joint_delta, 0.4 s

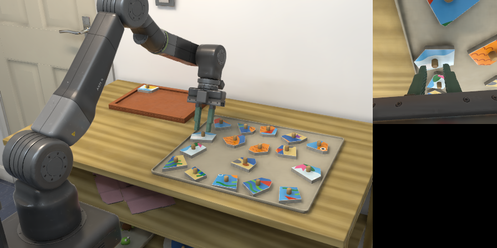R joints 5 56 62 -5 87 -11, 584 -133 43, -42 -5 -91, 12 -99 0, 28. Torso joints 408. Base. Camera -525 -791 683, 76 49 -44, 52 -85 -5

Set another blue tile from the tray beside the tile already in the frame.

R500509505500485501500 B500500500
